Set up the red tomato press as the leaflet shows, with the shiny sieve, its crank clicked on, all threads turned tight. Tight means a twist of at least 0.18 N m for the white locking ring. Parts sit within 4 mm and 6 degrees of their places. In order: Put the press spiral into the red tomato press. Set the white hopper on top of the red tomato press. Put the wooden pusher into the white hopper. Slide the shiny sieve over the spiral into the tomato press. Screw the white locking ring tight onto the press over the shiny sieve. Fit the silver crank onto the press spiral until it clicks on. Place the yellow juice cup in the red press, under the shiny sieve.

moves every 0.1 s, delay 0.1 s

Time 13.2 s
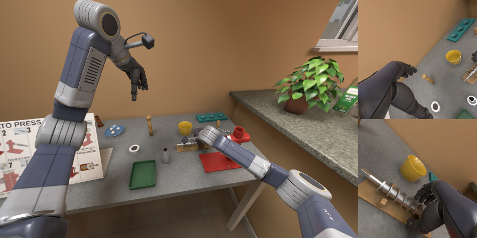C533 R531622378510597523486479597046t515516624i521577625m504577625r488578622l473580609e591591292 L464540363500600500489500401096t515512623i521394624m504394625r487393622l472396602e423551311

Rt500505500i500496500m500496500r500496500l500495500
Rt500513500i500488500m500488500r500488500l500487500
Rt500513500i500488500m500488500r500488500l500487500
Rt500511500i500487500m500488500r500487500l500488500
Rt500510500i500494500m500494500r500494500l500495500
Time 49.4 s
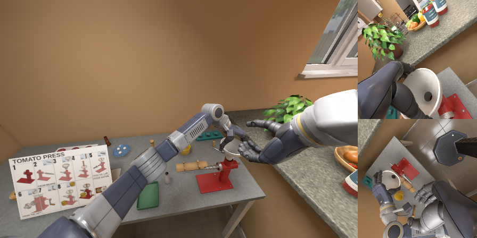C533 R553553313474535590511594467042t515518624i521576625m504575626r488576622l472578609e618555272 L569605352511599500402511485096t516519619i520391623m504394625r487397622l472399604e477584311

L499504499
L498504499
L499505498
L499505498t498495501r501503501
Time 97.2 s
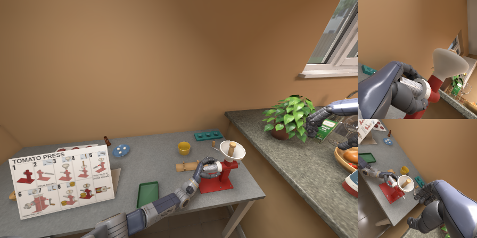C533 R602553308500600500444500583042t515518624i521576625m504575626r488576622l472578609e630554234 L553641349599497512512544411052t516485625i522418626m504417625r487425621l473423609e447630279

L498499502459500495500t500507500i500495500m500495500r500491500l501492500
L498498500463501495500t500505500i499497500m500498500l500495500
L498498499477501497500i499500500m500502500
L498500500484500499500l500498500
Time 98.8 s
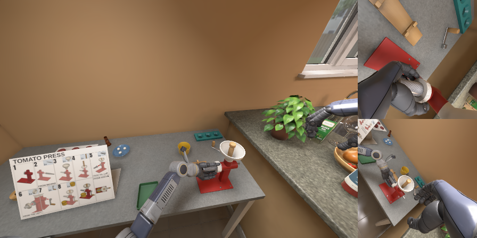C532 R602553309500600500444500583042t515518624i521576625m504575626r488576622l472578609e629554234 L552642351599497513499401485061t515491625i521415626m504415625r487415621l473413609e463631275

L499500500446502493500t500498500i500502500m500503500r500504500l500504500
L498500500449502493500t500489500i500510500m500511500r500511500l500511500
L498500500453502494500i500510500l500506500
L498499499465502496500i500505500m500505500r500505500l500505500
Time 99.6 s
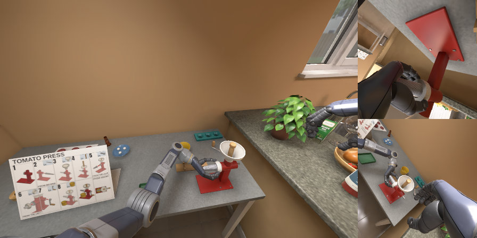C532 R602553308500600500444500583042t515518624i521576625m504575626r488576622l472578609e629554234 L552643351599497512489437577049t515485624i521422626m504420626r487428621l473425609e471616293

Lt501486498i500510499m500507499l500501500
Lr500501500
L498498500t500487498l500501500
Lm500508498
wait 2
L498498501519499502500
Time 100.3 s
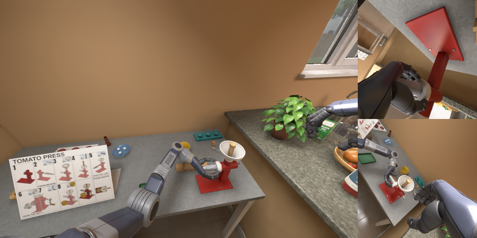C532 R602553308500600500444500583042t515518624i521576625m504575626r488576622l472578609e629554234 L552643351599497512489437577048t516484624i522422626m504421626r487428621l473426609e471616294

L498497501539499504500
L498496500549498506500
L498496499553498506500
L499496499554498506500
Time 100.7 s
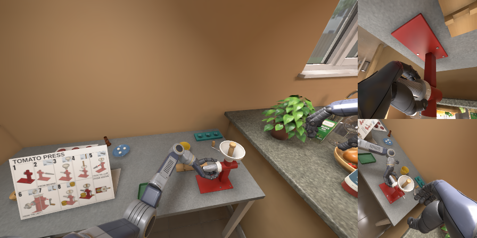C532 R602553308500600500444500583042t515518624i521576625m504575626r488576622l472578609e629554234 L552642351599497512494405530048t516484624i521422626m504421626r487428621l473426609e466628281

L499497498555498506500
L499497497555498506500
L499497497555498506500
L499498496551499506500
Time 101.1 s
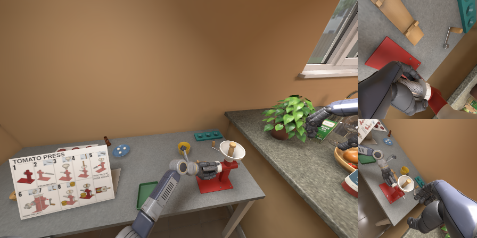C532 R602553308500600500444500583042t515518624i521576625m504575626r488576622l472578609e629554234 L552641351599497512505419442048t516484624i521422626m504421625r487429621l473426609e459636265

L499498496545499505500
L500498496540499503500e485504492
L499499496529499502500i499509498r501502500
L499499497518499501500
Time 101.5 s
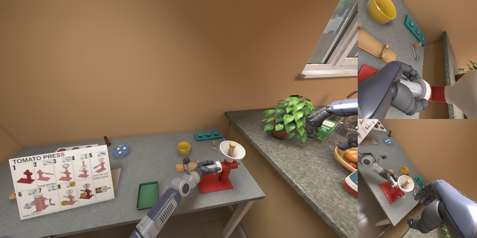C533 R602553308500600500444500583042t515518624i521576625m504575626r488576622l472578609e629554234 L552640350599497512510462408048t515484624i521422626m504421625r487428621l473426609e454637259

L501498497512500500500
L500499498510500501500
L500500498509500501500
L499501498509500501500
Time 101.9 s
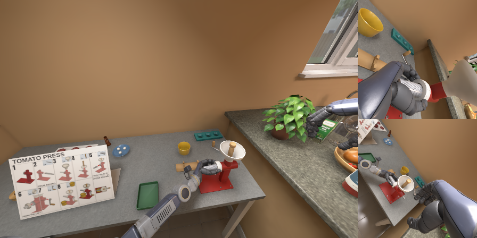C533 R602553308500600500444500583042t515518624i521576625m504575626r488576622l472578609e630554234 L553640350599497512511482402048t515484624i521423625m504421625r488429622l473426609e447635267

L498501498510500501500
L499501498510500501500
L499501498510500501500
L498501497510500501500
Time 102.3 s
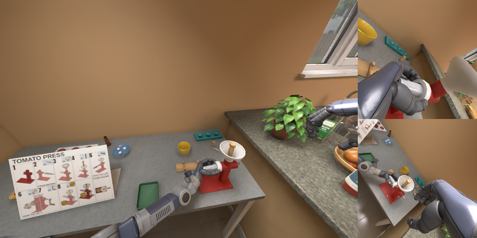C533 R602553308500600500444500583042t515518624i521576625m504575626r488576622l472578609e629554234 L552640350599497512512498401048t516484624i521422625m504421625r488429622l473426609e443632274

L499501498517499502500
L499502498534499505500
L499502497540499505500t499492499i500505499m501504499r500501500
L499501498523500503500t499499500i500501500m500501500r499500500
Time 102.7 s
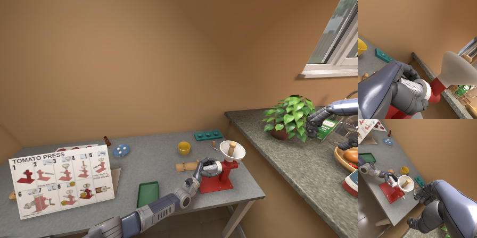C532 R602553308500600500444500583042t515518624i521576625m504575626r488576622l472578609e629554234 L552641350599497512513534407048t516484624i521422625m504421625r488429622l473426609e445629281

Lt499501500i500499500m500499500r500498500l500499500
L498501498499500500500t499503500i500498500m500498500r500497500l500497500
L498501499489500498500t499503500i500497500m500496500r501496500l500495500
L498500501468500496500t500506500i500495500m500495500r500492500l500493500e489506486
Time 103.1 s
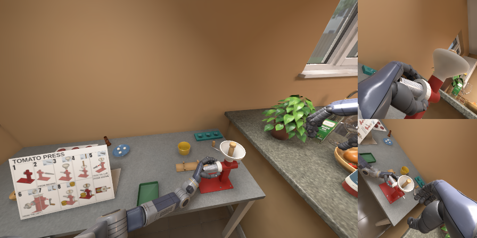C532 R602553308500600500444500583042t515518624i521576625m504575626r488576622l472578609e630554234 L553641349599497512512539409054t515487624i521419625m504417625r488426622l473424609e445629281

L498499501459501495500i499495500m500496500r500489500l501492500
L499498499471501496500t500503500i500497500m500499500
L499498499485501498500i500499500l500497500
L499499500491501499500i500501500l499497500
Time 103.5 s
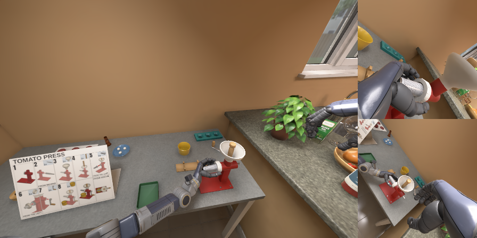C532 R602553308500600500444500583042t515518624i521576625m504575626r488576622l472578609e630555234 L553641350599497512512496401062t516491624i521415625m504415625r488415622l473416609e443632274

L498499501492500499500
L499499499491500499500
L500497499491500499500
L501496499492500499500t500499500
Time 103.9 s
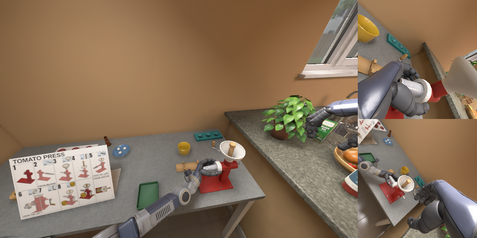C532 R602553309500600500444500583042t515518624i521576625m504575626r488576622l472578609e630554234 L553641350599497512511484402062t515492624i521415625m504415625r488415622l472413609e446635268

L499498499492500499500
L498500499492501499500
L497501499491500499500e518504483
L497501500491499499500
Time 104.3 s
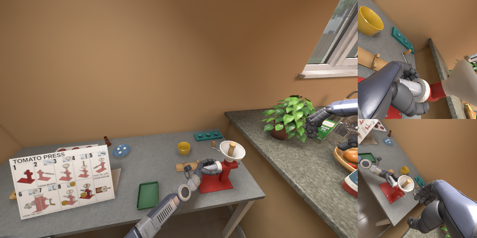C532 R602553309500600500444500583042t515518624i521576625m504575626r488576622l472578609e629554234 L553640350599497511510472405061t515491624i521415625m504415625r488415622l472413609e454638260

L498502499488500499500
L498499501478500497500
L498499502468500496500
L498499502461500495500
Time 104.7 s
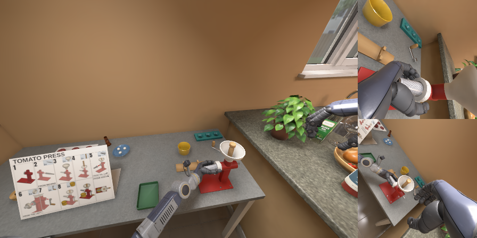C532 R602553309500600500444500583042t515518624i521576625m504575626r488576622l472578609e630554235 L552641350599497511508447416061t515491624i521415625m504415625r488415622l472413609e459637259

L498500502454501494500
L499500501448502494500
L499500501446502493500
L499500501446502493500
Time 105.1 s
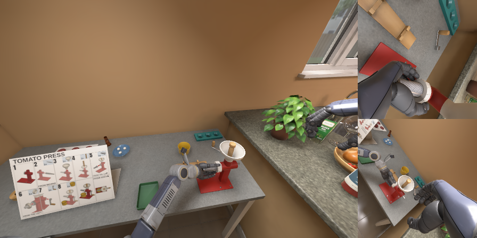C532 R602553309500600500444500583042t515518624i521576625m504575626r488576622l472578609e629554235 L552641351599497512501404471061t515491624i521415625m504415625r488415622l472413609e466632271

L499500500445502493500
L499500499446503493500t500494500i500506500m500506500r500506500l500506500
L499500499450502494500t500498500i500504500m500505500
L499499500455502494500t500494500m500501500r500505500l500505500
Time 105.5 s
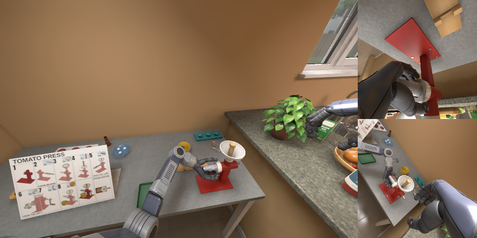C532 R602553308500600500444500583042t515518624i521576625m504575626r488576622l472578609e629554234 L552642351599497512491414550055t515488624i521418625m504418625r488418622l472417609e473621287

L499498500470501496500i500505500m500505500r500504500l500504500
L499497499i500501500m500501500r500505500l500505500
L499497499499500500500t499501500i500500501m500500499
Lt500495500i500502500m500501500r500501500l501500500
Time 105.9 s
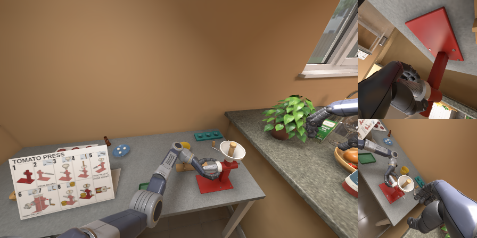C533 R602553308500600500444500583042t515518624i521576625m504575626r488576622l472578609e629554234 L552643351599497512489437577052t516485624i521419625m504418626r488424622l472423609e474616292

Lt500490499i500506499m500504499l500499500
L499499500500500500500t501486498i499509499m500505499l500499500
Lm500505499e495498505
Lt501487498i499510499m500506499r500501500l500501500e490499506
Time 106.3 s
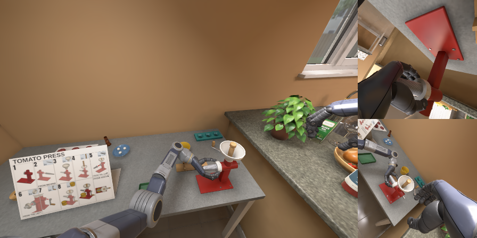C532 R602553308500600500444500583042t515518624i521576625m504575626r488576622l472578609e629554234 L552642351599497512489437577049t515483624i521419625m504418625r488424622l472422609e473616293

Lm500507499e489499506
Le489498506
Li500510499e489497507
Le489496507
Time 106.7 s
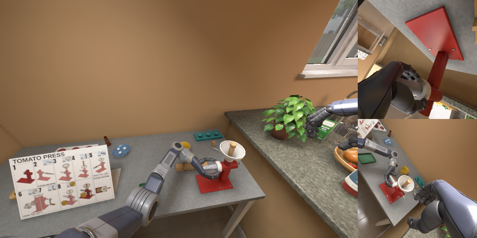C532 R602553308500600500444500583042t515518624i521576625m504575626r488576622l472578609e629554234 L552642351599497512489437577049t515483624i521419625m503418625r488425622l472423609e468616295

Le489495508
L499499500503500501500e489497505
L499499500519500503500e485509494
L499498500537499505500
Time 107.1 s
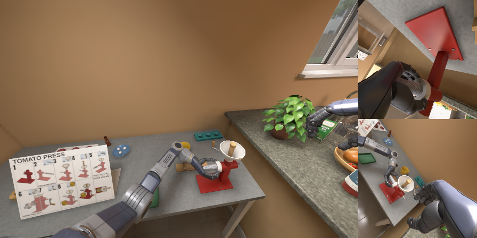C532 R602553308500600500444500583042t515518624i521576625m504575626r488576622l472578609e629554234 L552642351599497512489433573049t515482624i521420625m503418625r488425622l472423609e462617295

L499498499547499506500
L499498499552498506500
L499498499555498506500
L499498498555498507500
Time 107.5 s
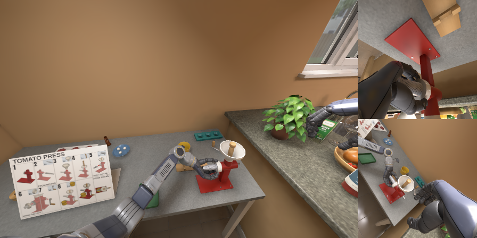C532 R602553308500600500444500583042t515518624i521576625m504575626r488576622l472578609e630554235 L552641352599497512496401510048t516483624i521421625m503419625r488425622l472423609e455628283

L500498498555498507500t500486497i500507499m501504499e488518466
L500498498555498506500
L499498497555498506500
L499499497555498506500
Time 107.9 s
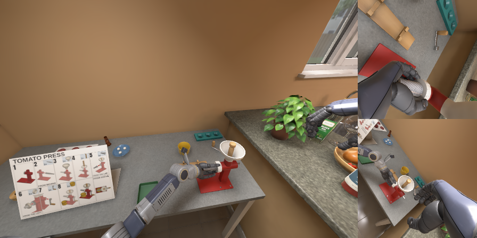C532 R602553309500600500444500583042t515518624i521576625m504575626r488576622l472578609e630554235 L552641351599497512507433426048t516484624i522421625m504420625r488425622l472423609e451635268

L499499498555498506500
L499500498555498506500e495499503
L499501498555498506500
L499501498554499506500t499486498m501504500
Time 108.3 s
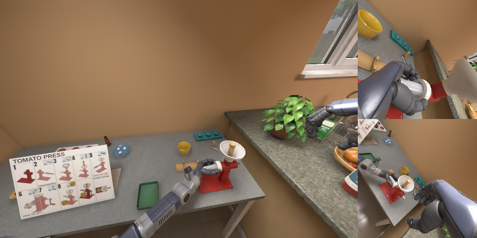C532 R602553309500600500444500583042t515518624i521576625m504575626r488576622l472578609e630554235 L553641350599498512512500401048t516484624i522421625m504419625r488425622l472423609e449636267

L499501498540499504500t499494499i500503500m500502500
Lt500501500i500501500m500501500
Lt500502500i500499500m500499500r500498500l500498500
L498500499498500500500t500503500i500498500m500497500r500496500l500496500
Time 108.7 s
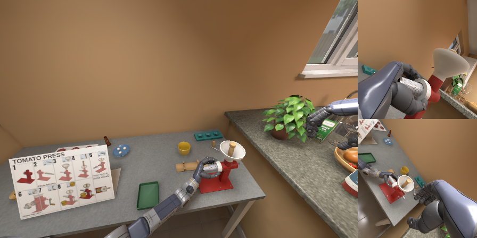C533 R602553308500600500444500583042t515518624i521576625m504575626r488576622l472578609e629554234 L553641349599497512512545411050t516485624i522420625m504419625r488425622l472423609e452634271

L499499500483500498500t500504500i500496500m500496500r500495500l500495500
L499498501462501495500t500506500i499496500m500496500r500491500l501494500
L498498501449501493500t499504500m500498500
L498498501446501493500i499499500m500501500l500497500
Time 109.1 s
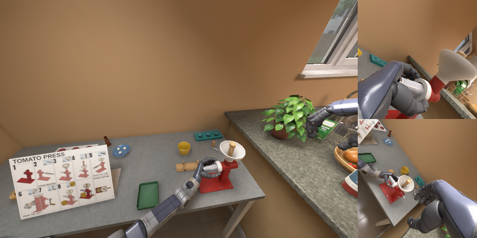C532 R602553308500600500444500583042t515518624i521576625m504575626r488576622l472578609e629554234 L553641350599497512512508401060t516490624i521416625m504414625r488417622l473417609e449636266

L499499500446502494500l500497500
L498500501446502494500
L499500501446502494500
L499501501446502494500
